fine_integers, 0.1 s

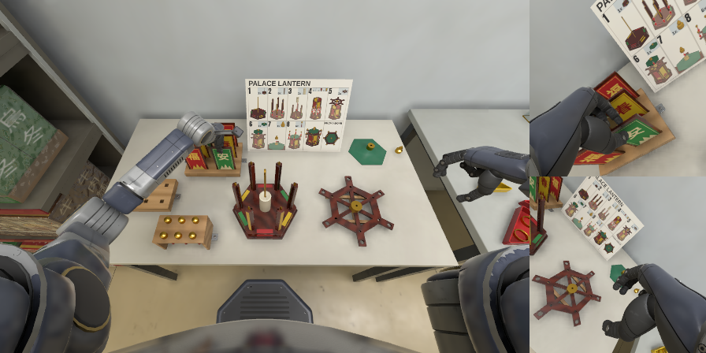R 347 -431 333, 0 1 -100, 97 26 1, 52, tips 15 13 124, 24 80 125, 7 80 125, -10 41 66, -21 39 59. L 604 160 160, 0 0 -100, -100 1 0, 3, tips 15 -34 125, 16 -61 125, 7 -43 74, -10 -40 66, -21 -39 60. Base. Head 0 57. Camera 103 -1 749, 54 0 -84, 0 -100 0
34722,-43126,33276,-19110,-24895,-150,5225,1476,1300,12437,2356,8026,12522,657,8023,12514,-975,4051,6627,-2114,3931,5949,60378,15992,15982,-22113,22263,22,346,1536,-3362,12467,1587,-6083,12542,664,-4332,7418,-1003,-4019,6599,-2129,-3910,5973,0,0,0,6,10006

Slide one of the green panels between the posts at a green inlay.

34723,-43131,33275,-19111,-24895,-150,5232,1481,1307,12438,2354,8042,12523,654,8027,12510,-978,4055,6644,-2168,3934,5864,60353,16009,15990,-22114,22264,22,0,1536,-3862,12467,1587,-5583,12542,660,-4326,7421,-1007,-4017,6605,-2104,-3913,5982,-3,-1,0,27,9984
